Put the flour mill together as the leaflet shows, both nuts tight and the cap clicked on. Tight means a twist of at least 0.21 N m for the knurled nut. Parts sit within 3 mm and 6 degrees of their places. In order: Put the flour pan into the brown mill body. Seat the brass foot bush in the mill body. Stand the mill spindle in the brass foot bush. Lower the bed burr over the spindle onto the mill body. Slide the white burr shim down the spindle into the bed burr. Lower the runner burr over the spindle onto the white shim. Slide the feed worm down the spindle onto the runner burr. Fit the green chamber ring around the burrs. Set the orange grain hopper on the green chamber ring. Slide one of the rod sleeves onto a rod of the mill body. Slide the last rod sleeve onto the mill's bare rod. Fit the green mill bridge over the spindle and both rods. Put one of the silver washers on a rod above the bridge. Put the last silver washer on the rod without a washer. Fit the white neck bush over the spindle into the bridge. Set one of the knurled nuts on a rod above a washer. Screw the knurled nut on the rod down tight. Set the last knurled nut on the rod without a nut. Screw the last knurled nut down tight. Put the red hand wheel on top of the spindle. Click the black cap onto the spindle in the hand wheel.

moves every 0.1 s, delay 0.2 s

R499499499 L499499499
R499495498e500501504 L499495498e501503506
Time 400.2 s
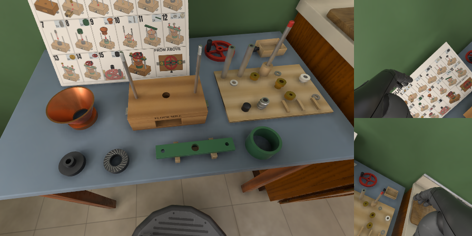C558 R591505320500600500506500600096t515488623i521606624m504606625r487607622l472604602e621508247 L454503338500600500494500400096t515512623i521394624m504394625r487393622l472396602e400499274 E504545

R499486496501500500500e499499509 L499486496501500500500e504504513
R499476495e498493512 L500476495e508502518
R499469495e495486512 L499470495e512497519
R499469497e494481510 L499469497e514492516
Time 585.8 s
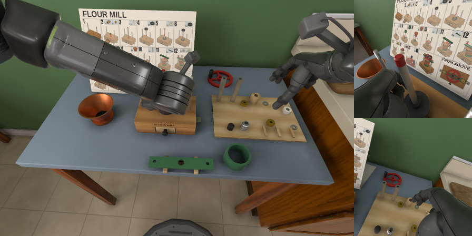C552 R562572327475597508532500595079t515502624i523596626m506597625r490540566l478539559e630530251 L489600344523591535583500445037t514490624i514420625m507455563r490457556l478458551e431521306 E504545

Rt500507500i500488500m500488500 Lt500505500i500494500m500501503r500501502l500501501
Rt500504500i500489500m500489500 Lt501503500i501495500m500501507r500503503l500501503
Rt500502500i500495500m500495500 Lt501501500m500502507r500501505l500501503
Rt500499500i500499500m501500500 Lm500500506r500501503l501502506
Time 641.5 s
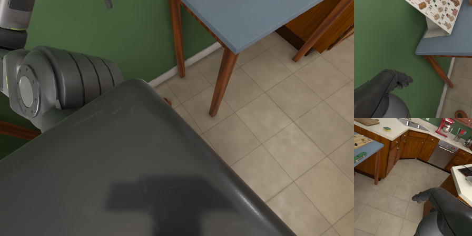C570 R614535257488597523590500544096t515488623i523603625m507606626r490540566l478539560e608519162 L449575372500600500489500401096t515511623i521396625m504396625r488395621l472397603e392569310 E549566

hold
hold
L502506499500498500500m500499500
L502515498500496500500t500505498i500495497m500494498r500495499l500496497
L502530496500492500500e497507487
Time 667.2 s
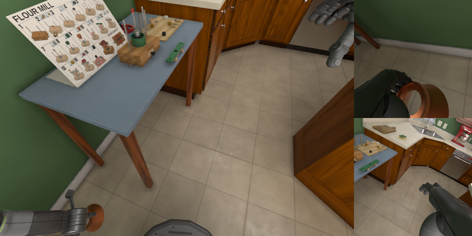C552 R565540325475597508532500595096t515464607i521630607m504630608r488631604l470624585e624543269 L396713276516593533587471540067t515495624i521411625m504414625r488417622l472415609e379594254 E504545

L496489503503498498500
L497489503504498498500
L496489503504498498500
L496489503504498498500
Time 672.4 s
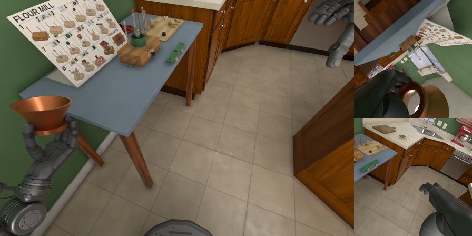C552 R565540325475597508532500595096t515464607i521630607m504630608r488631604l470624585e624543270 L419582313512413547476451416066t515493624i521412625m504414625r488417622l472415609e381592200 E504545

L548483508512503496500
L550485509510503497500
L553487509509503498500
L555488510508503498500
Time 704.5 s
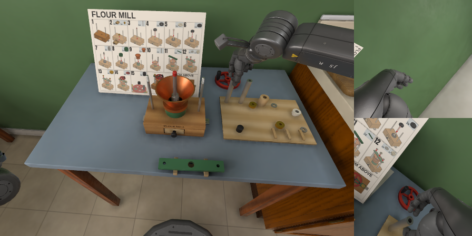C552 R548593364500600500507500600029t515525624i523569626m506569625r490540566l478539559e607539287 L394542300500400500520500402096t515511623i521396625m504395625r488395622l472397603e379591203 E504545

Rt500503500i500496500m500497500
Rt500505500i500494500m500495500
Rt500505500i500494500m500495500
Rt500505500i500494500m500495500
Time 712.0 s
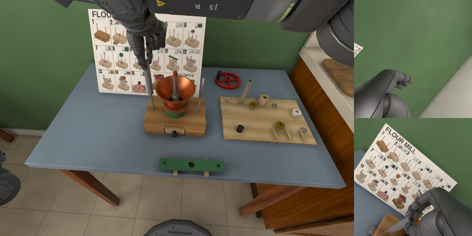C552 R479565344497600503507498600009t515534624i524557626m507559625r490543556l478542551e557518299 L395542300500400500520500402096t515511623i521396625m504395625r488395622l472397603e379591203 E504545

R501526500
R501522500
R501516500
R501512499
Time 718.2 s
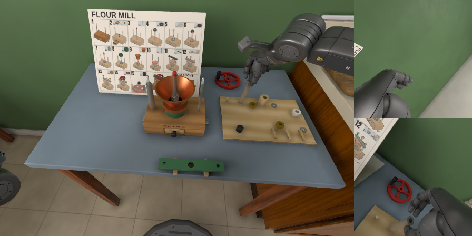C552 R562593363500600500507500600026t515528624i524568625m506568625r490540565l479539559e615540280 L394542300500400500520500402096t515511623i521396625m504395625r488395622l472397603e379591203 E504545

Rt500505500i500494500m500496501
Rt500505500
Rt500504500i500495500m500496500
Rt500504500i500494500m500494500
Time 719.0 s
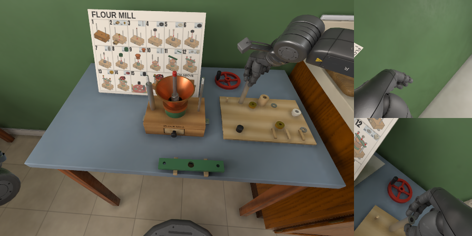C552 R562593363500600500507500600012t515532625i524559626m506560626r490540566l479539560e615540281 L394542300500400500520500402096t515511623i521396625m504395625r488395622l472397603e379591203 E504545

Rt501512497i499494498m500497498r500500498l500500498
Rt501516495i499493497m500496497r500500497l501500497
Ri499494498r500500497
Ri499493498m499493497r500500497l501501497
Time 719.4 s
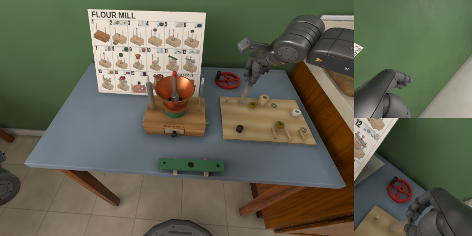C552 R562593363500600500507500600011t515533625i524557626m506559626r490540565l478539559e615540281 L394542300500400500520500402096t515511623i521396625m504395625r488395622l472397603e379591203 E504545

Rt502513496m499492497r500500497
Rr500500497l500500498
Ri498492497r500500497l500500498
hold
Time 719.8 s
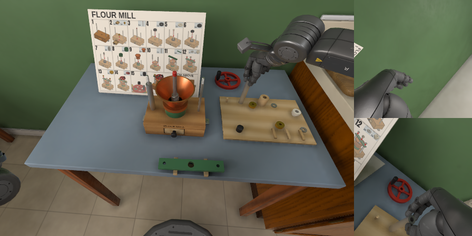C552 R562593363500600500507500600008t514534624i525557626m506558625r490540561l479540555e615540281 L394542300500400500520500402096t515511623i521396625m504395625r488395622l472397603e379591203 E504545

Rt503512496m500494497r500501497l500501498
R501495500
R501489500
R501480500m500495498r499501499l500501499
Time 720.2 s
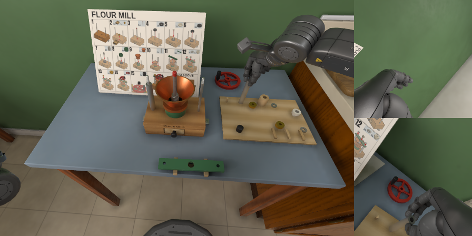C552 R562593363500600500507500600008t514534624i525556626m506558625r490541558l479541553e615540280 L394542300500400500520500402096t515511623i521396625m504395625r488395622l472397603e379591203 E504545

R500473499
R497468498
R492467495r500502499l500500499
R482467491t503514496e492481503
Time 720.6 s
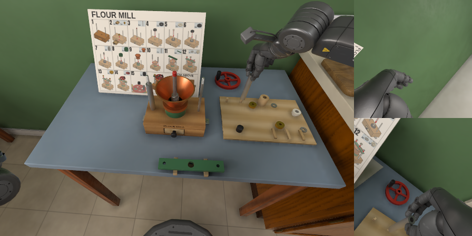C552 R562584363500600500507500600008t515534624i525556626m506558625r490542557l478542552e614537280 L394542300500400500520500402096t515511623i521396625m504395625r488395622l472397603e379591203 E504545

R471465486i497492497
R463463482m500494497
R460462480t504514496
R459461479
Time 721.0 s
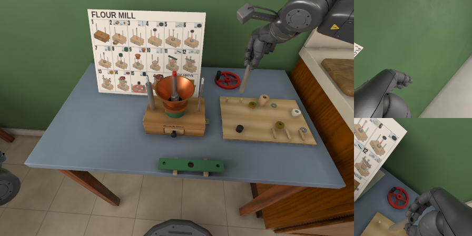C552 R554574360500600500507500600008t515534624i524557626m506558625r490543556l478542551e612532281 L394542300500400500520500402096t515511623i521396625m504395625r488395622l472397603e379591203 E504545

R459461479
R459461479
R459461479
R460461480
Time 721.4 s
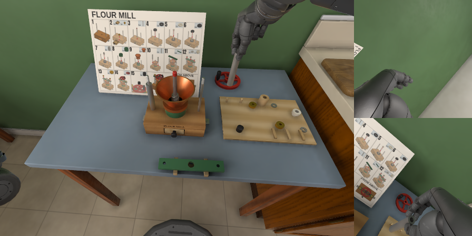C552 R537558351500600500507500600009t515534624i524557626m506558625r490543556l478542551e603521285 L394542300500400500520500402096t515511623i521396625m504395625r488395622l472397603e379591203 E504545

R461462481
R466468483e470475503
R473477486
R484489490
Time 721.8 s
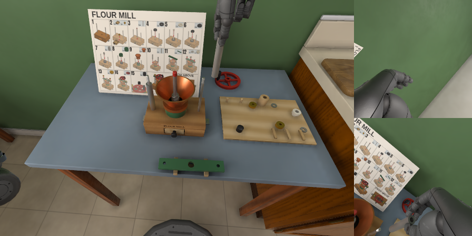C552 R524545345500600500507500600009t515534624i524557626m506558625r490543556l478542551e595514286 L394542300500400500520500402096t515511623i521396625m504395625r488395622l472397603e379591203 E504545

R492501495
R499506499
R501505500
hold
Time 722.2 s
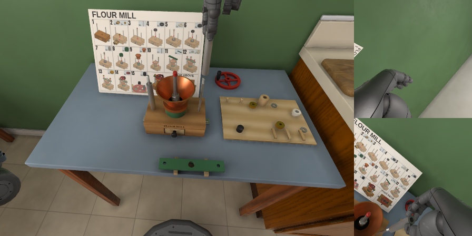C552 R518543341500600500507500600009t515534624i524557626m506558625r490543556l478542551e589509287 L394542300500400500520500402096t515511623i521396625m504395625r488395622l472397603e379591203 E504545

hold
hold
R501501500
R501503501
R500504501
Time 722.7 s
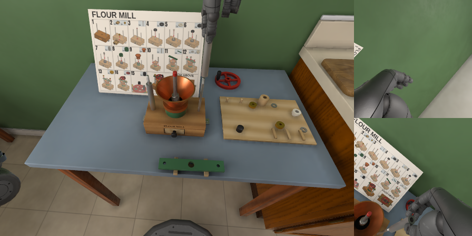C552 R517543341500600500507500600009t515534624i524557626m506558625r490543556l478542551e589510287 L394542300500400500520500402096t515511623i521396625m504395625r488395622l472397603e379591203 E504545

R500504501
R500504500
R501504500
R502505500
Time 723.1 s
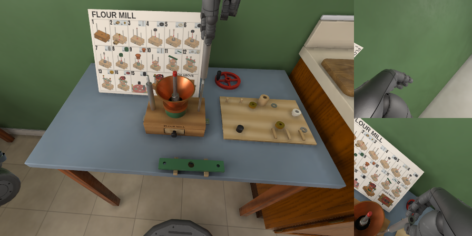C552 R517545342500600500507500600009t515534624i524557626m506558625r490543556l478542551e589510288 L394542300500400500520500402096t515511623i521396625m504395625r488395622l472397603e379591203 E504545

R503505500
R503505500500500501500
R502505500
R502505500500500501500
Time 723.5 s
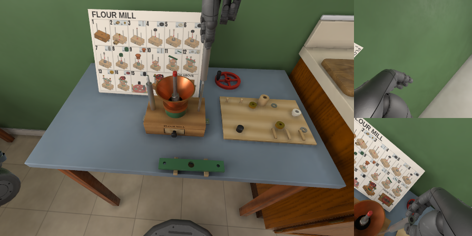C552 R517547342500600500507500600009t515534624i524557626m506558625r490543556l478542551e589511288 L394542300500400500520500402096t515511623i521396625m504395625r488395622l472397603e379591203 E504545

R502505500500500501500t502515495i498491497m500495498
R502505500
R502506500
R501506499t503513496i498492497
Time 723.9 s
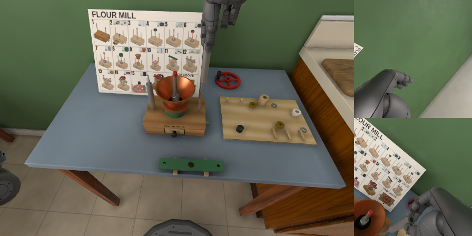C552 R518549342499600500507500600009t515534624i524557626m506558625r490543556l478542551e590513288 L394542300500400500520500402096t515511623i521396625m504395625r488395622l472397603e379591203 E504545

R501505499
R501505498501500500500i498491497
R501507497502500500500t503515495m500494497
R501499501500500500500t504518494i498489496m500493497
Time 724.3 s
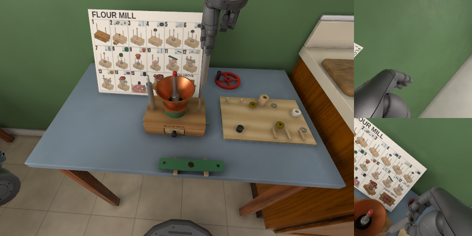C552 R518551342498600501507499600008t515534624i524557626m506558625r490543556l478542551e591513288 L394542300500400500520500402096t515511623i521396625m504395625r488395622l472397603e379591204 E504545

R502499503
hold
hold
R501499499
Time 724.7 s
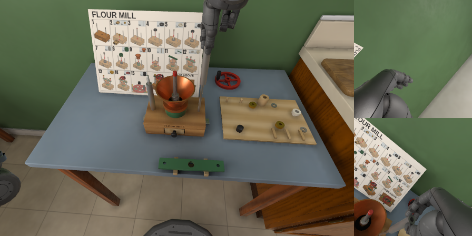C552 R518551342498600501507499600008t515534624i525557626m506558625r490543556l478542551e591513288 L394542300500400500520500402096t515511623i521396625m504395625r488395622l472397603e379591203 E504545

hold
Rt503515495i497491496m500494497
R501500500
R501500499501500500500
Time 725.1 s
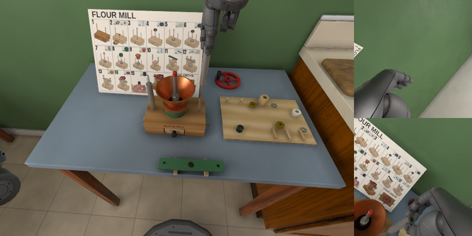C552 R518551342498600501507499600008t515534624i525557626m506558625r490543556l478542551e591513288 L394542300500400500520500402096t515511623i521396625m504395625r488395622l472397603e379591203 E504545

R501500498502500501500t503512496i498491497m500495498
R501499497
R501500497502500501500
R501501497502500500500
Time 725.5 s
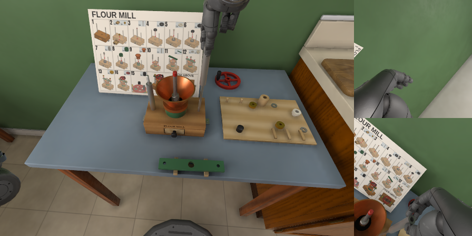C552 R518551342498600503507497600009t515534624i524557626m507558625r490543556l478542551e592514288 L394542300500400500520500402096t515511623i521396625m504395625r488395622l472397603e379591203 E504545

R502503499
R502503500
hold
R501501500
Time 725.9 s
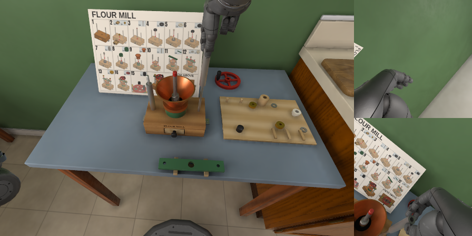C552 R518552341498600505507496600009t515534624i524557626m507558625r490543556l478542551e592514288 L394542300500400500520500402096t515511623i521396625m504395625r488395622l472397603e379591203 E504545

hold
hold
hold
R501507499
R501515499
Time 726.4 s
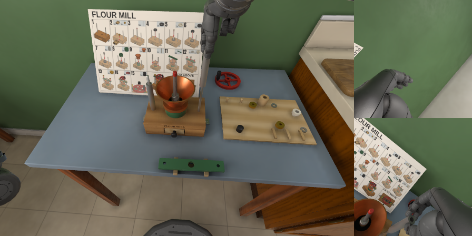C552 R518553341498600505507496600009t515534624i524557626m507558625r490543556l478542551e592514288 L394542300500400500520500402096t515511623i521396625m504395625r488395622l472397603e379591203 E504545

R501525499
R501528500
R500531500
R500531500
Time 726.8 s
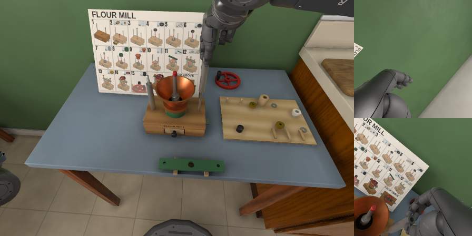C552 R518559341498600505507496600009t515534624i524557626m507558625r490543556l478542551e593516289 L394542300500400500520500402096t515511623i521396625m504395625r488395622l472397603e379591203 E504545

R501531499
R501530499
R501527499
R501523500
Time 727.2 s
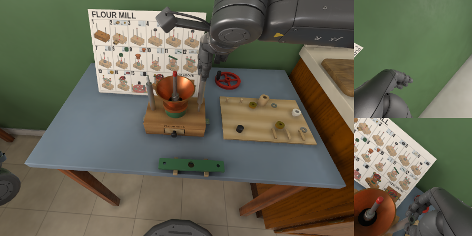C552 R518572341498600504507496600009t515534624i524557626m507558625r490543556l478542551e594523291 L394542300500400500520500402096t515511623i521396625m504395625r488395622l472397603e379591203 E504545

R501516500
R501512500
R501506499
hold
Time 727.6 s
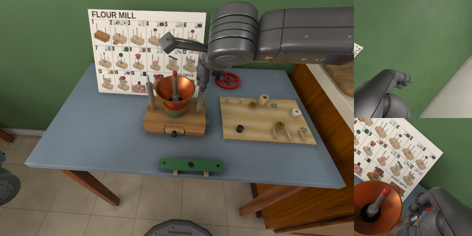C552 R518580341498600505507496600009t515534624i524557626m507558625r490543556l478542551e594526293 L394542300500400500520500402096t515511623i521396625m504395625r488395622l472397603e379591203 E504545

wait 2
R501499500t501506498i499496498m500498499
Rt500501500i500499500m500499500
Rt500499500i500501500m500501500
Rt500499500i500502500m500502500
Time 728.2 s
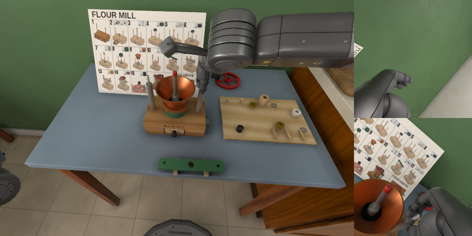C552 R518580341498600505507496600010t515533624i524557626m507558625r490543556l478542551e594527293 L394542300500400500520500402096t515511623i521396625m504395625r488395622l472397603e379591203 E504545

R501500499500500499500t500498500i500502500m500503500
Rt500498500i500503500m500503500
Rt500492500i499510500m500508500r500498503l501499503
R501499500t500495500i499509500r500499503l500499503
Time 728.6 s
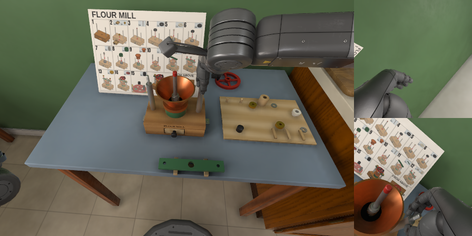C552 R518581341498600505507496600014t515531625i525560626m507561625r490543556l478542551e594527293 L394542300500400500520500402096t515511623i521396625m504395625r488395622l472397603e379591203 E504545

Ri499506500r500498506l501498506
Rr500499504
Rl500500503
Rr500500502l500500502
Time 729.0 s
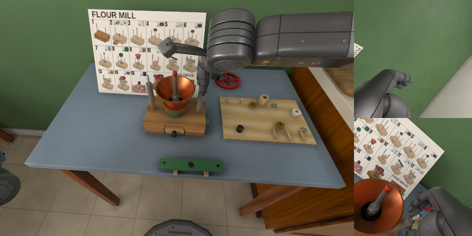C552 R518580341499600505507496600028t515526625i523569626m507568625r490541562l479539556e594527293 L394542300500400500520500402096t515511623i521396625m504395625r488395622l472397603e379591203 E504545

Rr500500502
Rr500500502
R501495500r500500502l501500501
R502488500
R508482499
R519479498r500499501
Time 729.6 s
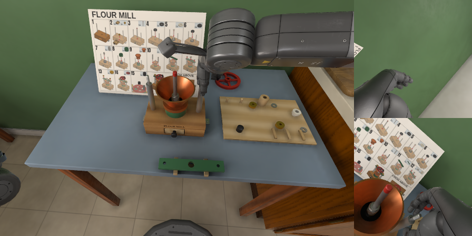C552 R518580341499600505507496600028t515526625i523569626m507569625r490541565l478539559e594527293 L394542300500400500520500402096t515511623i521396625m504395625r488395622l472397603e379591203 E504545

R524483491t500495500i500504500m500505500e521492484
R520489481t500490500i500509500m500510500e520492484
R506501468
R492514458499500500500
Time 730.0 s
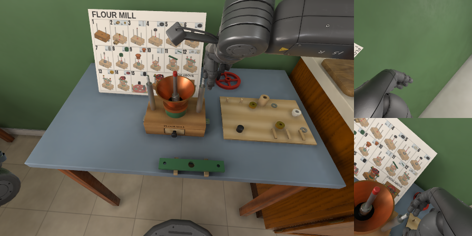C552 R523574340499600505507495600030t515525625i523570626m507570625r490540566l479539559e598524289 L394542300500400500520500402096t515511623i521396625m504395625r488395622l472397603e379591203 E504545

R482526454498499499500
R480535453
R481539455498499499500
R482541455498500500500
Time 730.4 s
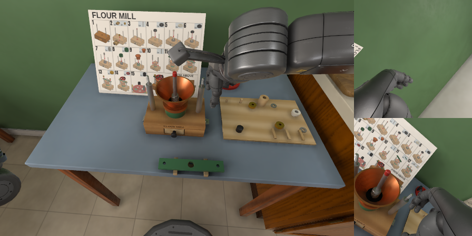C552 R521579324499600504506496600047t515516625i523578626m507578625r490540566l479539559e598524290 L394543300500400500520500402096t515511623i521396625m504395625r488395622l472397603e379591204 E504545

R482540457498500500500e469512521
R483540457498499500500e464515521
R485538463498499500500e463517519
R489535472
